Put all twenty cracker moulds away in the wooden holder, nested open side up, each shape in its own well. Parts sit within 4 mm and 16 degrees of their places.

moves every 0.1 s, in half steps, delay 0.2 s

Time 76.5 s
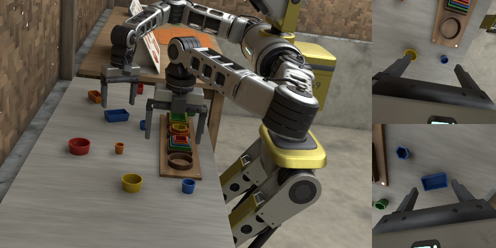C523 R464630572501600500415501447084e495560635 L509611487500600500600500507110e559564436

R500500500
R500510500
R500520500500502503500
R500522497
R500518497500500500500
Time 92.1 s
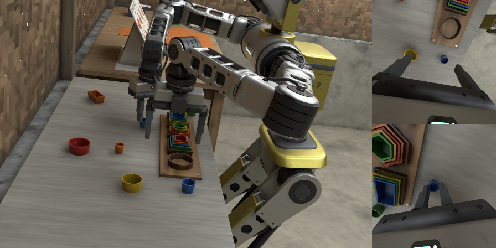C523 R487631560499600500418500443025e495557630 L509611487500600500600500507110e559564436

R541452485501520499500e507460487
R557468479501528499500e506466478
R564484475500532500500
R566496473500532500500
R564502475499534499500
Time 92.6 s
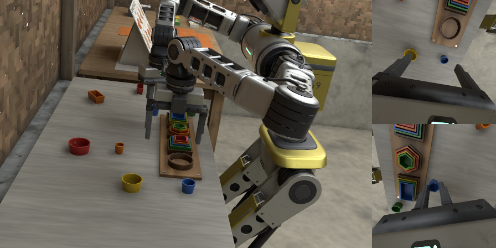C523 R497620556500600500410500457025e496549626 L509611487500600500600500507110e559564436

R556502477499534499500
R544504483500532500500
R530506488500526500500
R520508492500520500500
hold
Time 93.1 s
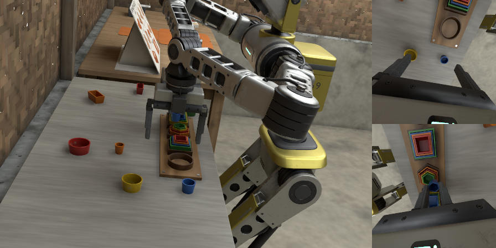C523 R511620551500600500401500484025e496546619 L509611487500600500600500507110e559564436

hold
hold
R503510500
R504522499500502500500
R503530500
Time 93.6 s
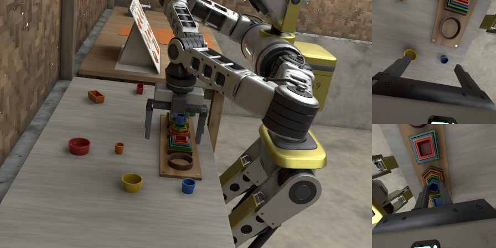C523 R514621549500600500400500493025e496547616 L509611487500600500600500507110e559564436

R500530500
R500524500
R500514500
hold
R500500500500500500510
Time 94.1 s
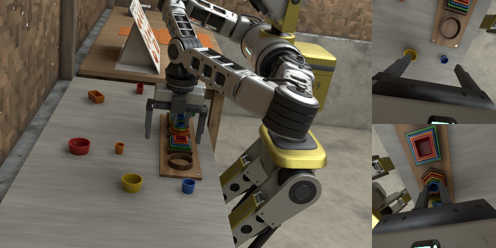C523 R514628549500600500400500494025e495550615 L509611487500600500600500507110e559564436

R500500500500500500505
hold
hold
R500496500
R497482503
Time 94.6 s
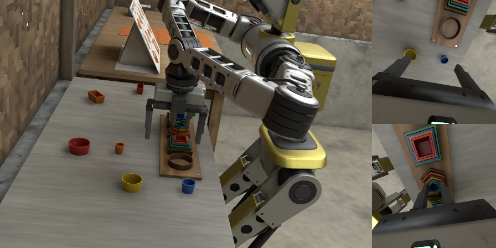C523 R514629549500600500400500494030e496550615 L509611487500600500600500507110e559564436

R488468508500498500500
R461472529500494500500
R434482549500490500518
R418492559499484499500
R415498562500480500500e505508572
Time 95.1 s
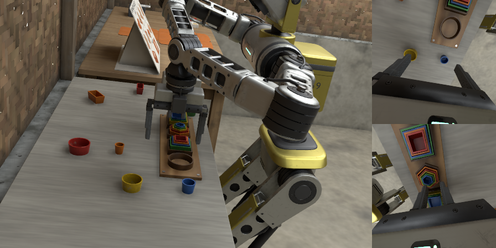C523 R506623556500600500401500490042e496548624 L509611487500600500600500507110e559564436

R415500564501480501500e508508564
R415500564500480500500e510510557
R415502562500482500500
R415500562501482501500
R415500562501480501500
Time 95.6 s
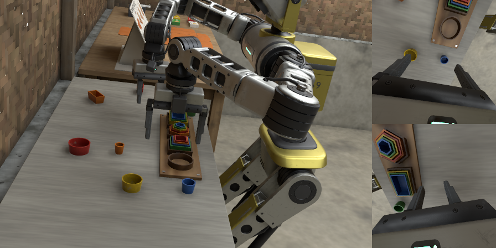C523 R483622573500600499404500472048e499551642 L509611487500600500600500507110e559564436

R416500563500480500500
R416500563500480500500
R415500562501480501500
R415502562501480501500
R417508560500480500500
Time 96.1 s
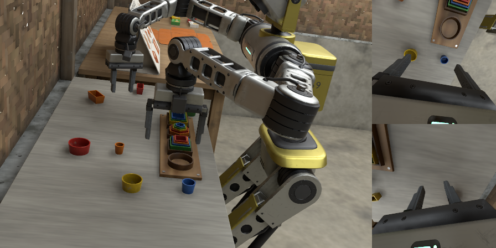C523 R460622591500600500411500454048e500556649 L509611487500600500600500507110e559564436

R424518556500480500500
R435528548501480501500
R457532530501484501500
R480530514501488501500
R493518504
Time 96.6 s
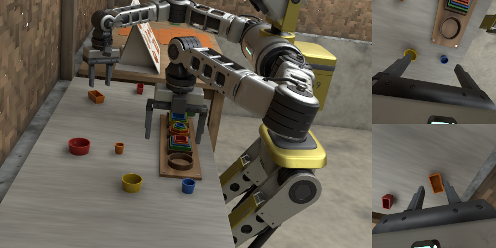C523 R441628605501600500420500440048e499562647 L509611487500600500600500507110e559564436

hold
hold
hold
R501510499
R500520497500502500500
R499524499
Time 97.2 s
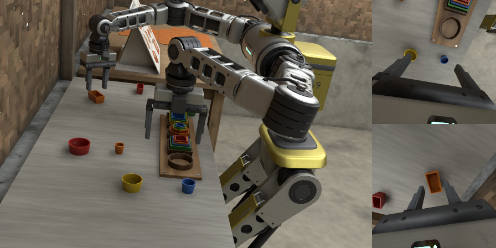C523 R440631606500600500422500438048e498563647 L509611487500600500600500507110e559564436

R500518500
R500510500
R500504500
hold
R501500499499500501481
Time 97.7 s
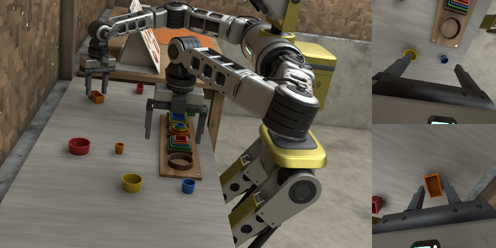C523 R440635605500600500421500438048e498565646 L509611487500600500600500507110e559564436

hold
hold
hold
hold
hold
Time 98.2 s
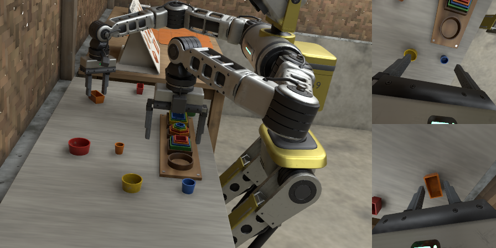C523 R440635605499600500421499438048e498565647 L509611487500600500600500507110e559564436

R500498500
R500480500
R504460499
R521442491e508460512
R546436481501502499500e514456520
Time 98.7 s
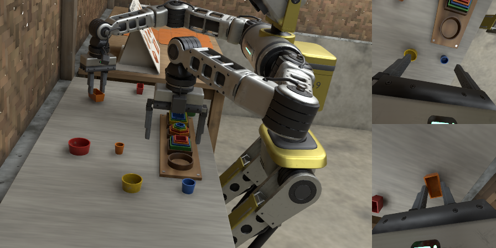C523 R441631605499600500421499438033e498563647 L509611487500600500600500507110e559564436

R571452471500508497500e518464527
R589476463499514499500
R596494461500520500500
R597498460500524500500
R599500458499526499500
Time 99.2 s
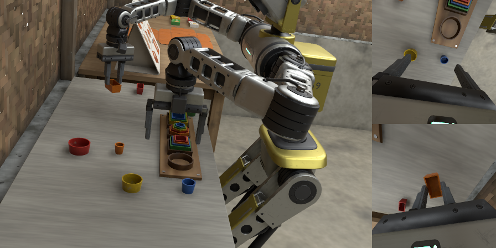C523 R460620597499600500416499446033e503554654 L509611487500600500600500507110e559564436

R597502457499526499500
R597502457500526497500
R597500457500524497500e496482484
R597500460500524500500e494480476
R596500461500526500500e491482470
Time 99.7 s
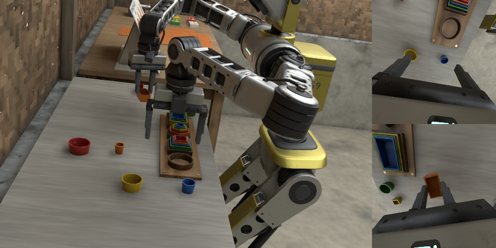C523 R487621585500600500405500468033e504550653 L509611487500600500600500507110e559564436

R590502461499526499500e488484464
R580504465499524499500
R559506475500520500500
R539508483500516500500
R520506492
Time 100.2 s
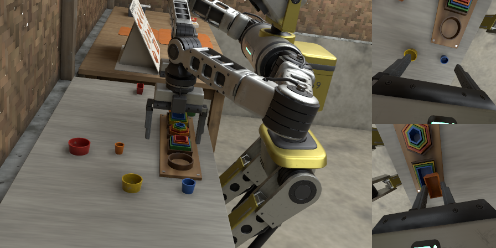C523 R510621575499600500401499490033e500546644 L509611487500600500600500507110e559564436

R506502497499502499500
hold
hold
R500510500
R500522500
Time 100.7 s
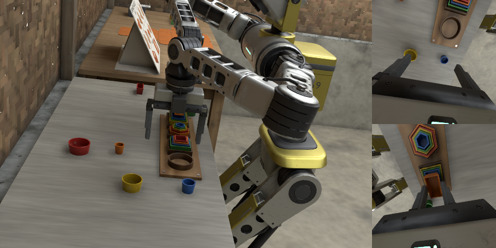C523 R512622574500600500400500493033e500547642 L509611487500600500600500507110e559564436

R500528500500498500500
R500530500
R500524500
R500514500
hold
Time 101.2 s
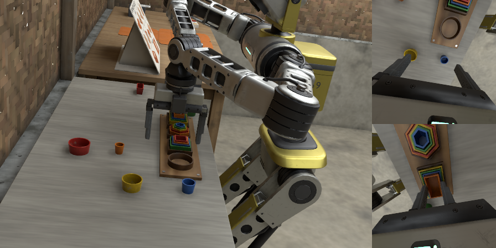C523 R512629574500600500400500492033e498550641 L509611487500600500600500507110e559564436

R500500500500500500510
R500500500500500500505
hold
hold
R500496500
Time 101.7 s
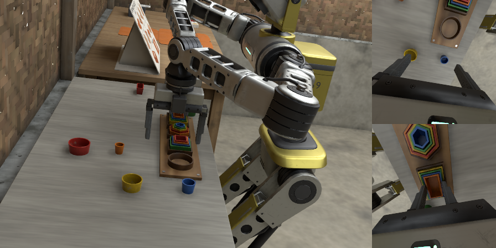C523 R512630574500600500400500493038e498551641 L509611487500600500600500507110e559564436

R499482501
R496470510
R478472538
R460482568500500500503e535494577
R453492584e545500587
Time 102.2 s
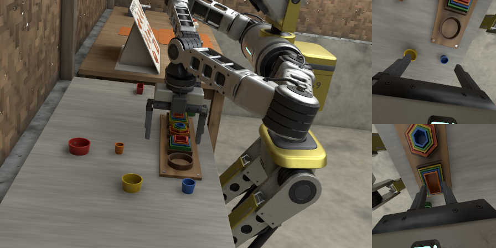C523 R510624577500600500400500493038e501549646 L509611487500600500600500507110e559564436

R451496585
R450500587
R448500588
R448500588
R448500588
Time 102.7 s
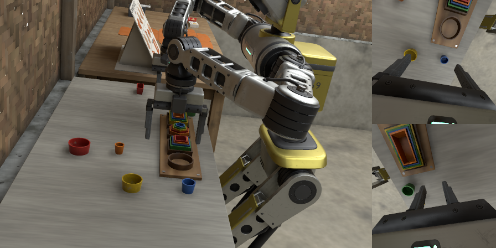C523 R497623601500600499400500493041e515552670 L509611487500600500600500507110e559564436

R450500587
R448502585e540510533
R448504585
R451506585
R456514578
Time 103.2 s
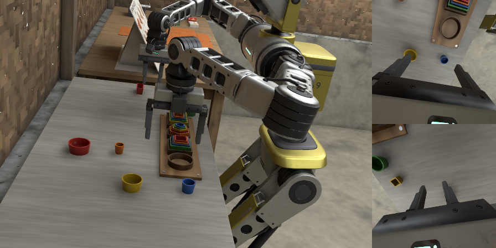C523 R483624625500600499400500493041e528556681 L509611487500600500600500507110e559564436

R460524566
R474528542
R488526520
R496516507
R499506501
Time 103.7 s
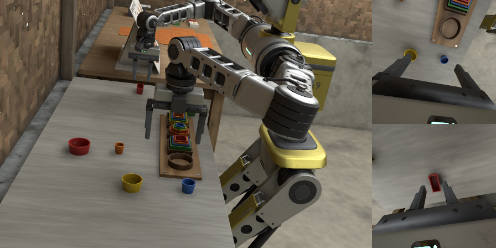C523 R475630640500600499400500492041e531560684 L509611487500600500600500507110e559564436

hold
hold
hold
R500508500
R500518500501502499500
R500522500
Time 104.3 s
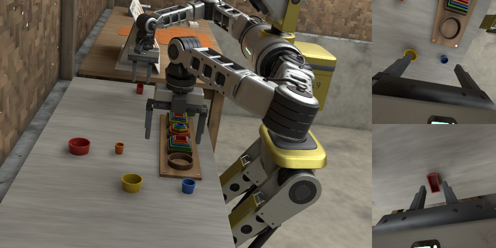C523 R475631641500600499400500493041e531561684 L509611487500600500600500507110e559564436

R500518500
R500510500
hold
R500500500
R500500500500500500481
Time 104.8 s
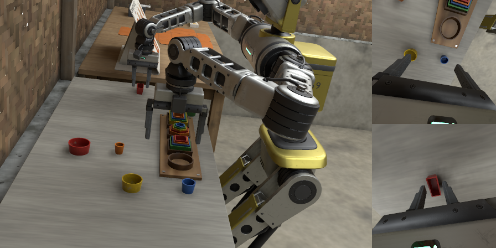C523 R475635641500600500400500493041e530562683 L509611487500600500600500507110e559564436

hold
hold
hold
R500496500
R500480500500500500496
R503460497e508482503
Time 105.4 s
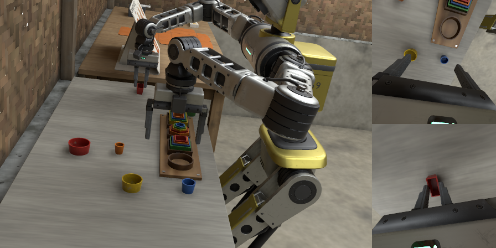C523 R475635641501600500400501493025e530562683 L509611487500600500600500507110e559564436

R512442480
R524434461
R535450439500500500500
R546472420
R550490411
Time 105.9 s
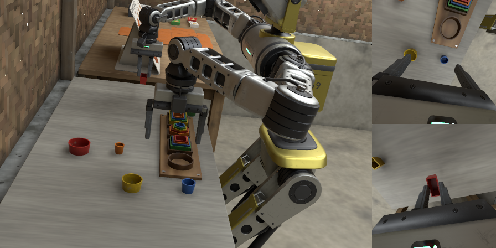C523 R479621632500600500400500493025e530557683 L509611487500600500600500507110e559564436

R552498409e463478469
R553500408e456476459
R555500409e453478454
R553502411e450478445
R552500409
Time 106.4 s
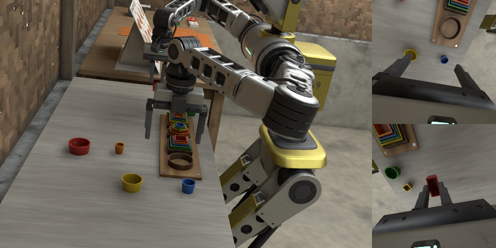C523 R493619607500600500400500493025e519551673 L509611487500600500600500507110e559564436

R552500409
R552502412
R547502416
R543502426e467484419
R532506444
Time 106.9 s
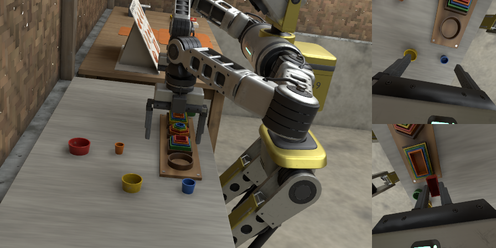C523 R507620583500600501400500493025e504546652 L509611487500600500600500507110e559564436

R521508464
R509504483
R502500496
hold
hold
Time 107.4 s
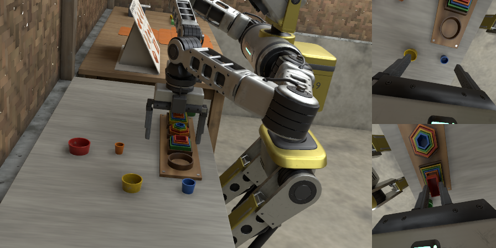C523 R512621574500600500400500493025e501545642 L509611487500600500600500507110e559564436

R500512500
R501524501
R500530500
R500530500
R500524500
R500514500
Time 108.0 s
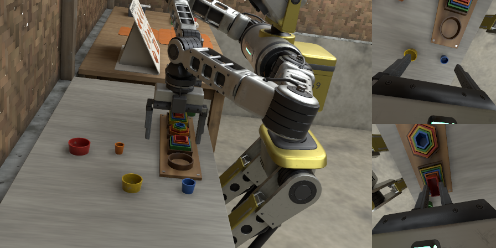C523 R512626574500600500400500494025e499548641 L509611487500600500600500507110e559564436

hold
R500500500500500500510
R500500500500500500505
R500496500
R500482500
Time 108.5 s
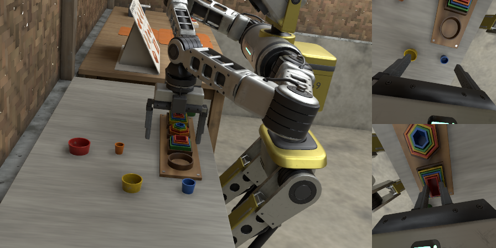C523 R512629574500600500400500493035e499549640 L509611487500600500600500507110e559564436

R500464500
R500440503
R500418506
R500408511e529452528
R498412521
